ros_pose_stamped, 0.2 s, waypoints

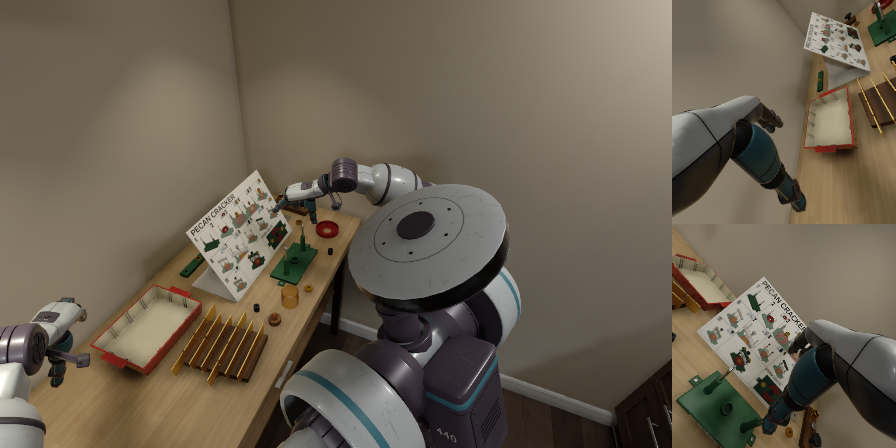R 693 -257 240, 29 -3 -96, 77 60 22, 83, tips 22 -12 152, 22 128 153, 8 55 93. L 640 449 281, 27 13 -95, -80 59 -15, 119, tips 21 14 152, 30 -130 154, 6 -130 154. Base. Camera -61 405 1011, 51 -59 -63, -73 -68 6
right_pose: {position: {x: 0.6934, y: -0.2571, z: 0.2401}, orientation: {x: 0.447, y: 0.882, z: 0.052, w: 0.139}}
right_gripper: {position: 0.0829}
right_thumb: {thumb_x: 0.0216, thumb_y: -0.0120, thumb_z: 0.1524}
right_index: {index_x: 0.0217, index_y: 0.1281, index_z: 0.1533}
right_middle: {middle_x: 0.0084, middle_y: 0.0547, middle_z: 0.0933}
left_pose: {position: {x: 0.6399, y: 0.4489, z: 0.2807}, orientation: {x: -0.454, y: 0.878, z: -0.006, w: 0.150}}
left_gripper: {position: 0.1190}
left_thumb: {thumb_x: 0.0214, thumb_y: 0.0135, thumb_z: 0.1519}
left_index: {index_x: 0.0299, index_y: -0.1296, index_z: 0.1536}
left_middle: {middle_x: 0.0058, middle_y: -0.1302, middle_z: 0.1545}
base: {forward: 0.0000, left: 0.0000, turn_left: 0.000}

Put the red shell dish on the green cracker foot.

right_pose: {position: {x: 0.7114, y: -0.3378, z: 0.1925}, orientation: {x: 0.414, y: 0.899, z: 0.026, w: 0.143}}
right_gripper: {position: 0.0823}
right_thumb: {thumb_x: 0.0215, thumb_y: -0.0118, thumb_z: 0.1529}
right_index: {index_x: 0.0216, index_y: 0.1276, index_z: 0.1535}
right_middle: {middle_x: 0.0084, middle_y: 0.0547, middle_z: 0.0931}
left_pose: {position: {x: 0.6391, y: 0.4479, z: 0.2808}, orientation: {x: -0.457, y: 0.877, z: -0.009, w: 0.149}}
left_thumb: {thumb_x: 0.0213, thumb_y: 0.0135, thumb_z: 0.1519}
left_index: {index_x: 0.0299, index_y: -0.1295, index_z: 0.1536}
left_middle: {middle_x: 0.0058, middle_y: -0.1300, middle_z: 0.1545}
base: {forward: 0.0005, left: 0.0002, turn_left: 0.000}
